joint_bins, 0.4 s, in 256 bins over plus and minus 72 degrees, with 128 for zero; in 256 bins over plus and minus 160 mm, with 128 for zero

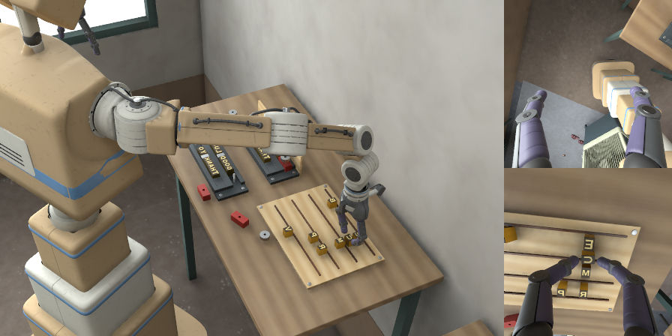R joints 87 57 -128 47 -56 25 -155, 367 -617 34, 0 0 -100, -44 -90 0, 28, tips 0 -22 147, 0 22 146. L joints 136 41 -123 117 -74 29 -109, 346 298 276, 0 0 -100, 0 -100 0, 126, tips 0 75 146, 0 -74 147. Torso joints 547. Base. Camera -629 -1043 1239, 59 44 -68, 59 -81 0

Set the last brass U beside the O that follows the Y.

126 127 128 126 130 129 129 57 128 128 128 128 128 128 128 128 128 128 128 128 128 255 128 128 128 128 128 128 128 128 128 128
